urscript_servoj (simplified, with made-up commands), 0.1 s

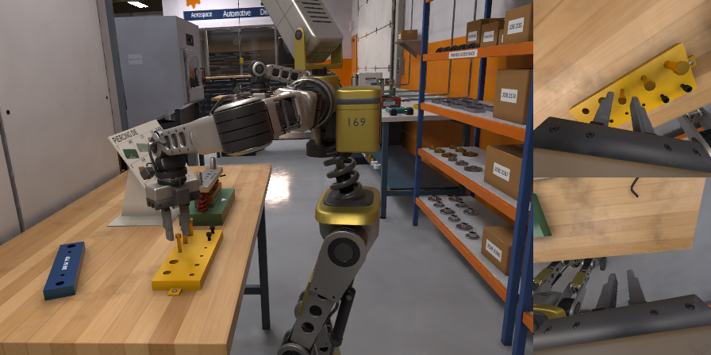R joints 123 85 -106 117 100 -104 12, 337 -385 1083, 0 0 -100, 34 -94 0, 18. L joints 99 88 -112 125 83 -79 6, 315 359 931, 0 0 -100, -54 -84 0, 30. Torso joints 447. Base. Camera -141 1141 1283, 28 -93 -25, -96 -28 -4
right: servoj([2.1521, 1.4850, -1.8581, 2.0338, 1.7487, -1.8104, 0.2129])
right: rq_move(212)
left: servoj([1.7274, 1.5292, -1.9597, 2.1862, 1.4423, -1.3794, 0.0969])
left: rq_move(186)
set_torso([0.447])
set_base([0.000, 0.000, 0.0000])

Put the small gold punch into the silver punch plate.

left: rq_move(255)
set_base([0.000, 0.000, -0.0001])
